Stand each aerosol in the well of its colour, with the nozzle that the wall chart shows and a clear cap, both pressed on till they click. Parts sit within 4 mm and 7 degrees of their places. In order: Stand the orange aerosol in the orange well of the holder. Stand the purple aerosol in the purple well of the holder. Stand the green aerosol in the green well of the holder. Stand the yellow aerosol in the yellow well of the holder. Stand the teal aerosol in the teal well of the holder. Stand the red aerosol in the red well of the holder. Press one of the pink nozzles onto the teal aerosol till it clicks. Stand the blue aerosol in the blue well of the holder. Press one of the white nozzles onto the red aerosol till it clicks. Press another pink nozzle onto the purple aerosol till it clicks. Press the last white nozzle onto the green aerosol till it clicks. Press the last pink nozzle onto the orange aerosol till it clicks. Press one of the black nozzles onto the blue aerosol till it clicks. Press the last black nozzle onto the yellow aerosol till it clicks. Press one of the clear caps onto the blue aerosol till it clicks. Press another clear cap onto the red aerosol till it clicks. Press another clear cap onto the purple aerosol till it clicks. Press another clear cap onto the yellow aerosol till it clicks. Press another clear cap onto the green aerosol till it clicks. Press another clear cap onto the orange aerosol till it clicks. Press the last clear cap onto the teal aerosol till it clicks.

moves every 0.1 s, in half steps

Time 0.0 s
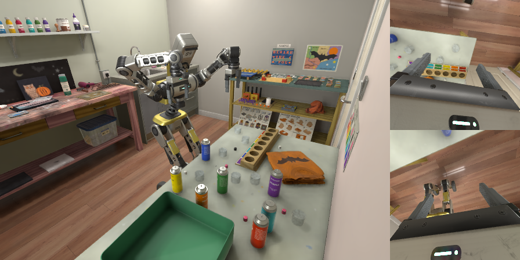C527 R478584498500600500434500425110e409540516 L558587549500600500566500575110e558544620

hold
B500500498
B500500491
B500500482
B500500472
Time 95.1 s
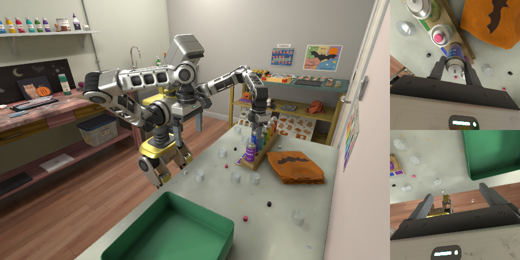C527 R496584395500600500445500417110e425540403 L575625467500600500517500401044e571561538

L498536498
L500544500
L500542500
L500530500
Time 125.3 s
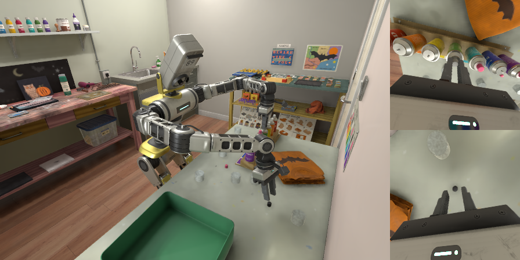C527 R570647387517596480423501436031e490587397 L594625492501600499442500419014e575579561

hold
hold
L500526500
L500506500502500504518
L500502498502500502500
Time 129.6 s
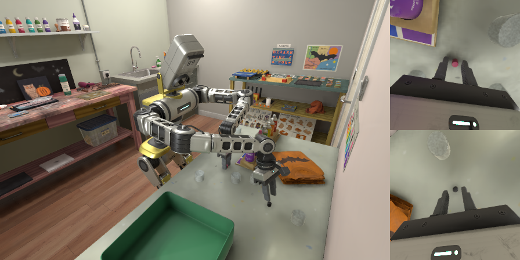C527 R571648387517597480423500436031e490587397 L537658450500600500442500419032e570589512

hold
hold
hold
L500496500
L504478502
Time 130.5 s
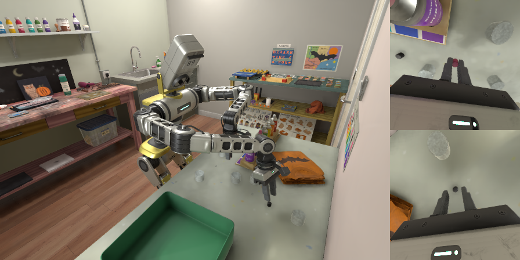C527 R571648387517597480423500436031e490587397 L541644453500600500441500419014e572581519

L557430552
L565440557
L568448561
L572454563
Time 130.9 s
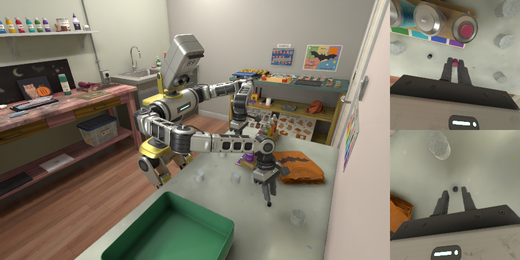C527 R571648387517597480423500436031e490587397 L555630466500600500441500419014e575576535

L574462566
L576466566500498500500
L576470566
L576474568
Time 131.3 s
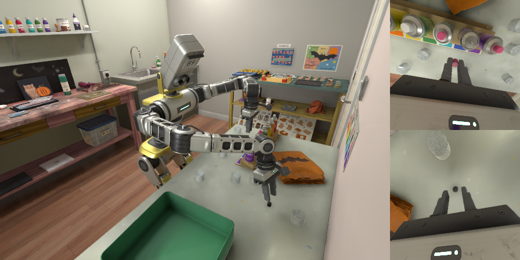C527 R571648387517597480423500436031e490587397 L569623478500600500442499419014e576575552

L578476568
L580480568
L578484570e489502551
L578486570e487500547
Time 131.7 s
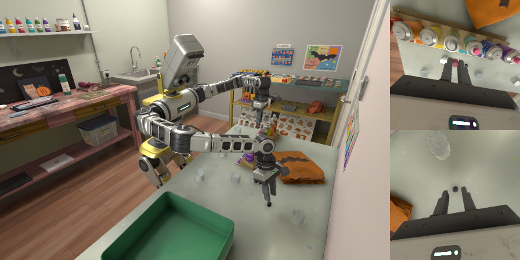C527 R571648387517597480423500436031e490587397 L588618495500600500442499419014e574576565

L579490570
L580496568
L578502568
L565508559
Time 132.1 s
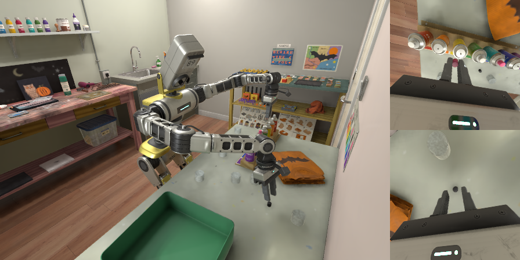C527 R571648387517597480423500436031e490587397 L603617509500600500442499419014e572578572

L550514545
L530516525
L511516509
L502514500
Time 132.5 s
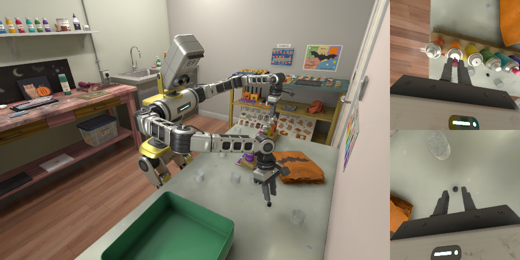C527 R571648387517597480423500436031e490587397 L612620517500600500442500419014e571580574

L500510500
L500506500
hold
hold
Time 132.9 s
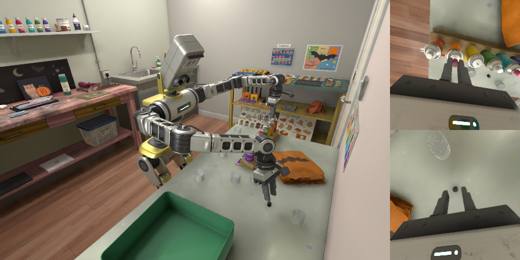C527 R571648387517597480423500436031e490587397 L612622517500600500442500419014e571580575

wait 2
L498506500
L496512500
L498520500
L500526500
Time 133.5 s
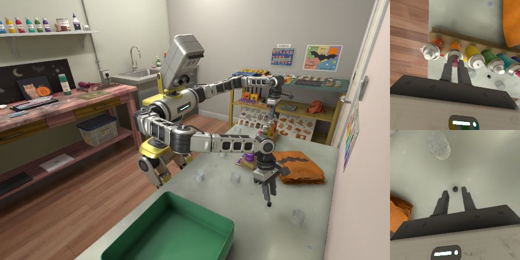C527 R571648387517597480423500436031e490587397 L612624517500600500442500419014e571581575

L500528500
R502502500 L500536500
L500542500
L500546500
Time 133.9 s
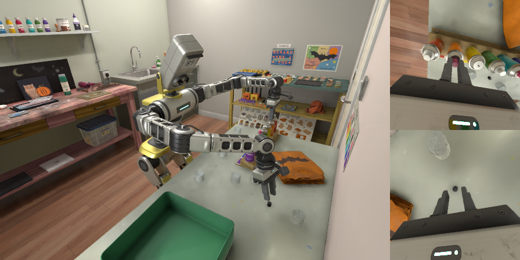C527 R570648387517596480423501436031e490587397 L612625517502600499442500418014e571582576

L500550500
L500550500
hold
L500546500
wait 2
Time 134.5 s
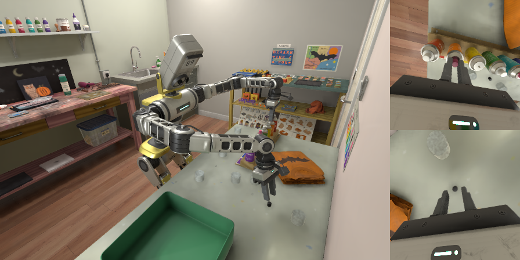C527 R570648387517596480423501436031e490587397 L612625517502600499442500418014e571582576

R504524500500500502500
R506546501 L500542500
R506550501 L500524500
R504536500 L500506500
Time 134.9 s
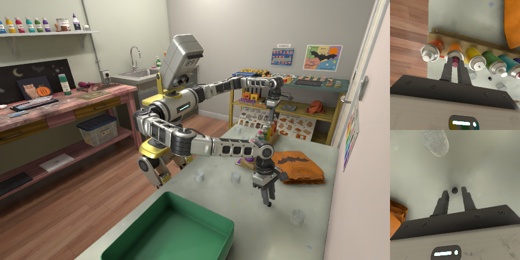C527 R571655387517597480423500436031e491590397 L612626517501600500442500418014e571582576

R502520500 L500502500
L498500500
hold
R500500500500500500469 L500500500500502500517
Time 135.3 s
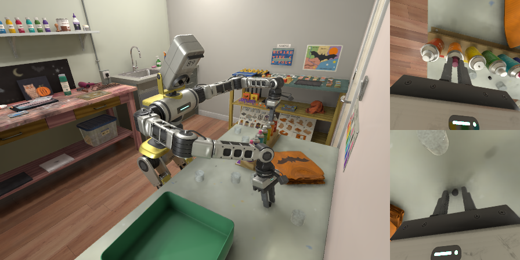C527 R571657387516597480423500436031e491591397 L612626517500600500442500419014e571582576

hold
hold
hold
R500498502 L500498498
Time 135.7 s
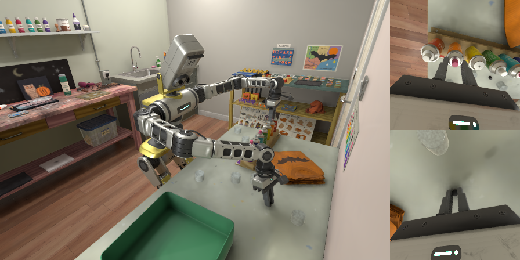C527 R571657387516597480423500436014e491591397 L612625517500600500441500419031e571582576

R499490508 L500486498e500488496
R502480520 L500470500e498484498
R503462549 L494456503e498482498
R505446575 L490450503
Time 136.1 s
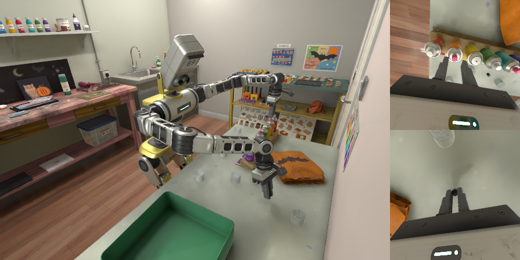C527 R571651395517597480423500436014e491589398 L611618517500600500441500419031e571579575

R505438587 L483458504500498500500
R507442589 L479472506
R507444591 L481486506
R507444593 L487494505
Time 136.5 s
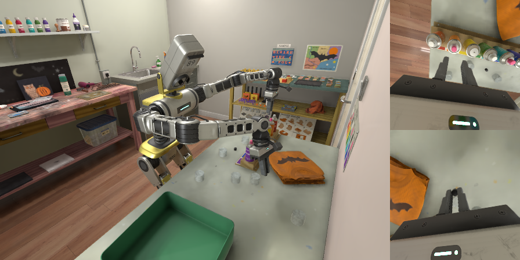C527 R573638414517597480423500436014e495581402 L607613518500600500442500419031e570577577

R507446593e526462539 L494498501
R507448593
R507450593
R507452593
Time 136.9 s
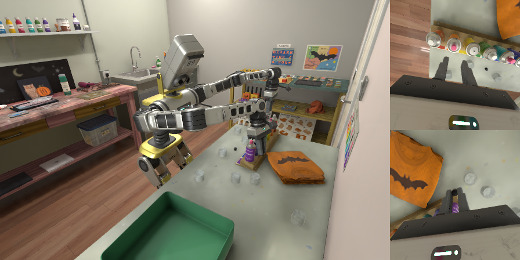C527 R574626435516597480423500436014e500573411 L607612518500600500442500419031e570577577

R507452595
R506454597
R506462599
R507472595
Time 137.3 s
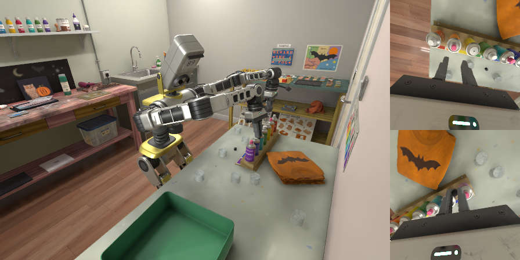C527 R575618454516597480423500436014e506568424 L607612518500600500442500419031e570577577

R506488577
R505504553
R501516526
R501522508
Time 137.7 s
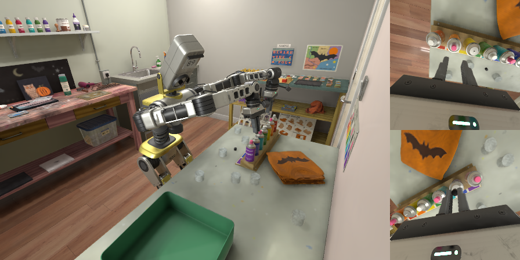C527 R576618466516597480423500436014e510568433 L607612518500600500442500419031e570577577

R500518500
R500512500
R500506500
hold
